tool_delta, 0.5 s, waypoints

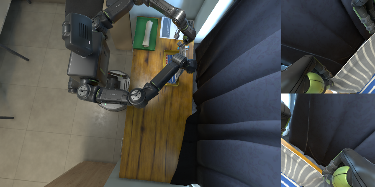R 305 886 363, -1 99 13, 100 0 5, 0, tips 14 42 124, 21 49 125, 3 52 127, -12 47 122, -27 49 109. L 316 894 546, 2 100 3, -96 1 28, 0, tips 14 -43 124, 21 -52 126, 4 -49 124, -13 -46 122, -28 -49 110. Base. Camera 1922, 0 98 20, 100 0 0

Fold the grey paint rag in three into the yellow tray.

R500500500t504522490i499487494m501492495r500501500l500500500 L500500500t503478490i498515494m500505498r500500500 B500500500
